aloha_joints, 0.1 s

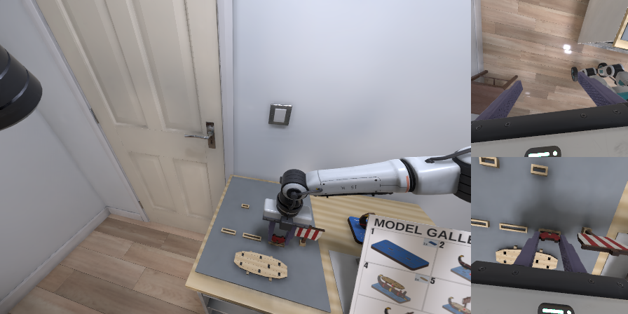R joints 93 41 -116 106 -95 66 -94, 429 -189 51, 0 0 -100, -34 -94 0, 45. L joints 119 -10 83 98 60 97 89, 329 501 369, 0 0 -100, 0 -100 0, 128. Torso joints 385. Base. Camera 158 -10 592, 82 -9 -57, -11 -99 0
[2.078, -0.183, 1.453, 1.714, 1.043, 1.691, 1.548, 1.00, 1.615, 0.715, -2.019, 1.847, -1.658, 1.155, -1.649, 0.35, 0.385, 0.000, 0.000, 0.000]

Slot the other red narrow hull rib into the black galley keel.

[2.078, -0.183, 1.453, 1.714, 1.043, 1.691, 1.548, 1.00, 1.662, 0.734, -1.991, 1.877, -1.617, 1.204, -1.646, 0.26, 0.385, 0.000, 0.000, 0.000]
